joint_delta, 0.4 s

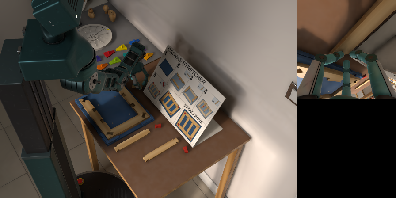R joints -64 38 50 19 -81 107, 305 438 35, 25 -24 -94, 67 -66 34, 19, tips 0 -17 152, 16 9 152, -16 9 153. Torso joints 716. Base. Camera 244 -859 1457, 5 64 -76, 100 -8 0

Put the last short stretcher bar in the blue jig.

R470526445484499430501t500499501i500500500m500500500 B500500500
